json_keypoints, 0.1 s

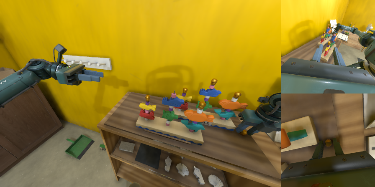R 376 -500 37, 19 -9 -98, -38 -92 1, 31. L 488 147 272, -1 -99 -16, -100 1 -1, 34. Base. Camera 119 -5 410, 86 -4 -52, -5 -100 0
{"right": {"points": [353.0, -489.5, 153.9, 385.8, -476.2, 36.4, 366.2, -523.5, 36.8]}, "left": {"points": [489.2, 265.1, 291.2, 461.0, 146.9, 272.2, 515.4, 146.3, 272.6]}, "base": [0.0, 0.0, 0.000]}

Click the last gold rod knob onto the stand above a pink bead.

{"right": {"points": [353.0, -489.4, 149.9, 385.8, -476.2, 32.4, 366.2, -523.5, 32.8]}, "left": {"points": [489.1, 265.1, 291.3, 460.9, 146.8, 272.2, 515.3, 146.3, 272.7]}}
